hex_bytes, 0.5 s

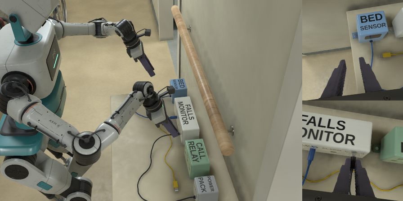R 51 975 965, 44 90 4, 10 0 -99, 11. L -38 905 1304, 42 91 4, 10 0 -99, 32. Base. Camera 1026, -3 64 77, 100 4 0

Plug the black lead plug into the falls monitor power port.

8407FC81D800800800FFF800800800800800800BFB800800800
